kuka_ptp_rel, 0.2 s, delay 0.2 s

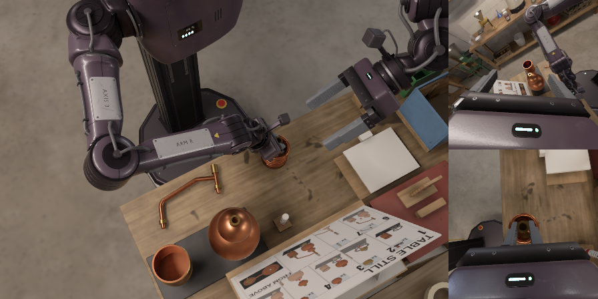R joints 86 27 -114 109 -33 -8 81, 396 70 880, 5 54 -84, 99 -10 0, 23. L joints 113 33 -81 73 -66 56 27, 536 4 1331, -13 -84 -53, -78 42 -47, 110. Torso joints 761. Base. Camera 721 -323 2022, -32 21 -93, 56 83 -1

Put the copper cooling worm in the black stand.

R: PTP_REL {A1 2.32, A2 1.20, A3 0.83, A4 2.24, A5 -1.51, A6 0.83, A7 1.80}
R: GRIP(0.1)
L: PTP_REL {A1 0.29, A2 -0.11, A3 -0.01, A4 -0.18, A5 -0.15, A6 0.15, A7 0.05}
SET_torso({t1 -2.1})
